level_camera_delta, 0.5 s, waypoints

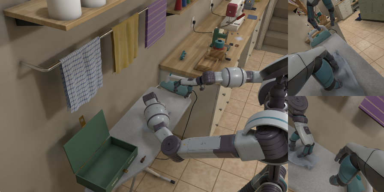R 296 1192 1686, -27 95 14, -85 -31 43, 60, tips 21 18 153, 30 98 155, 5 98 154. L 136 1310 1542, -2 100 -3, -50 -4 -87, 37, tips 21 -18 153, 30 -76 154, 6 -75 155. Base. Camera 2210, 1 59 81, 100 -2 0

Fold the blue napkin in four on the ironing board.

R499500499500500500501t500500500i500500500 L495504490500500501496t500499500i500500500m500510500 B500500500
